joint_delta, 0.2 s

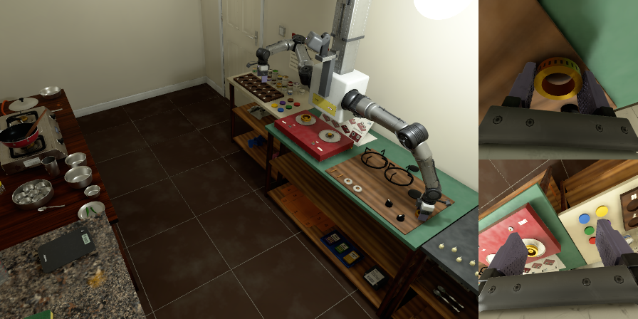R joints 69 124 -63 132 104 -88 28, 199 -530 1138, 0 0 -100, -29 -96 0, 94. L joints -47 105 -63 80 -133 -29 5, 14 761 821, 0 0 -100, 75 66 0, 57. Torso joints 373. Base. Camera 1449 1289 2165, -39 -67 -63, -86 51 -1

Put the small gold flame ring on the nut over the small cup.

R500500500500500500499500 L570554410603592509406494 B500500500
